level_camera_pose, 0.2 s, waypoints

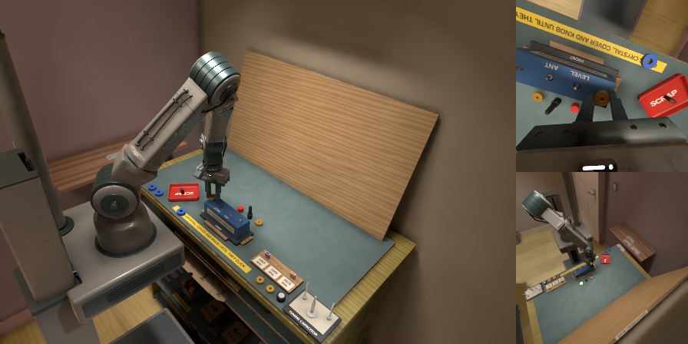R -112 780 992, 1 100 0, -93 1 37, 26. Base. Camera 1700, 4 56 83, 100 -7 0
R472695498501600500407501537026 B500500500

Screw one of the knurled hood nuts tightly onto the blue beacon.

R472696498501600500407501537000
